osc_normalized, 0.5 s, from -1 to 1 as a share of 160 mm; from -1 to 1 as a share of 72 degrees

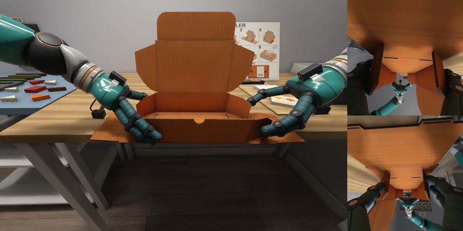R 454 -202 837, 5 76 -64, -100 4 -3, 88, tips 0 -51 146, 12 50 147, -12 60 147. L 458 44 827, 2 -79 -61, 100 2 0, 126, tips 0 84 140, 12 -69 146, -12 -77 145. Base. Head 0 32. Camera 194 0 999, 85 0 -53, 0 -100 0

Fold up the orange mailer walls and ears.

[0.012, 0.056, 0.000, 0.000, 0.000, 0.000, 0.71, 0.000, 0.240, -0.042, 0.000, -0.208, -0.039, 0.000, -0.217, -0.030, 0.000, 0.000, 0.000, 0.000, 0.000, 0.000, -0.99, 0.000, 0.000, 0.000, 0.000, 0.000, 0.000, 0.000, 0.000, 0.000, 0.000, 0.000, 0.000, 0.000, 0.000]
